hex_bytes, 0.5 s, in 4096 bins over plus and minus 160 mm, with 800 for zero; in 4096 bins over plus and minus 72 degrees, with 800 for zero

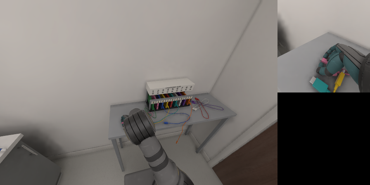R -135 645 455, -49 85 -20, -38 0 92, 11, tips 15 23 91, 14 56 92, 5 37 62. Base. Camera 1503, 0 59 81, 100 0 0

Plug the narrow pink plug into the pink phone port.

81D8177EB800800800F8E80580D8008067C3803800800800800800800
